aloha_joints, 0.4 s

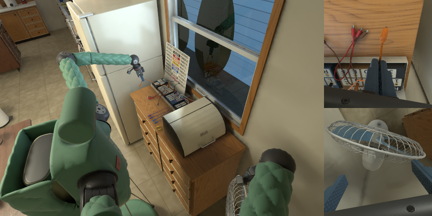R joints -19 125 26 117 122 -78 38, 621 -394 429, 0 0 -100, 0 100 0, 110. L joints 51 113 -71 105 103 -58 -13, 446 853 173, 21 -2 -98, 6 100 0, 2. Torso joints 732. Base. Camera 280 -583 1142, 15 72 -68, 95 -29 -9
[0.897, 1.975, -1.239, 1.825, 1.798, -1.014, -0.221, 0.02, -0.326, 2.190, 0.460, 2.043, 2.124, -1.365, 0.658, 1.00, 0.732, 0.000, 0.000, 0.000]

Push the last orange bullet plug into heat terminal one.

[0.870, 1.894, -1.343, 1.758, 1.796, -0.903, -0.398, 0.00, -0.326, 2.189, 0.459, 2.044, 2.123, -1.365, 0.658, 1.00, 0.732, 0.000, 0.000, 0.000]
